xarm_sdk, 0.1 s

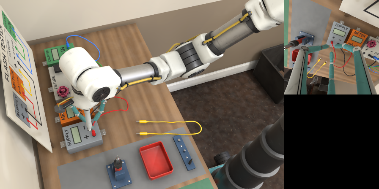R 571 -255 155, 1 -1 -100, -14 -99 0, 24, tips 0 -19 200, 16 9 200, -16 9 200. Base. Camera 577 194 981, -21 -51 -84, -95 31 5
arm.set_servo_cartesian([570.7, -255.2, 154.9, 179.7, -0.6, -7.9])
arm.set_gripper_position(119)
arm.move_thumb(0.0, -18.8, 199.6)
arm.move_index(16.3, 9.3, 199.7)
arm.move_middle(-15.9, 9.0, 199.6)
base.move(0.0, 0.0, 0.0)

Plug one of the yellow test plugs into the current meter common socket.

arm.set_servo_cartesian([569.4, -257.1, 173.8, 179.9, -0.2, -8.0])
arm.set_gripper_position(126)
arm.move_thumb(0.0, -19.1, 199.8)
arm.move_index(16.9, 9.6, 199.9)
arm.move_middle(-16.6, 9.2, 199.8)
base.move(-0.2, 0.0, 0.0)
